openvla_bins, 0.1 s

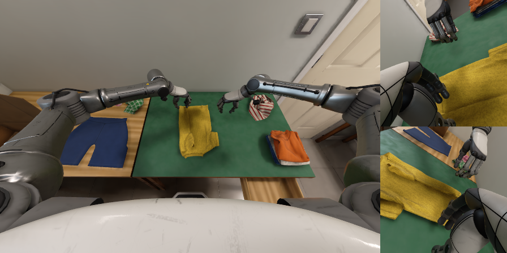R 217 -94 763, 0 56 83, -98 -17 11, 37, tips 14 25 134, 25 77 136, 6 77 135, -11 77 132. L -47 -124 770, 0 55 83, -94 29 -20, 37, tips 14 -25 134, 25 -77 135, 6 -77 135, -11 -77 132. Base. Head 0 56. Camera 1495, 0 -55 -83

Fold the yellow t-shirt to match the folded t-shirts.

127 123 131 128 128 128 90 128 128 128 128 128 128 128 128 128 128 128 128 129 133 124 128 128 128 100 127 130 127 128 126 128 128 126 128 128 126 128 128 128 128 128 128
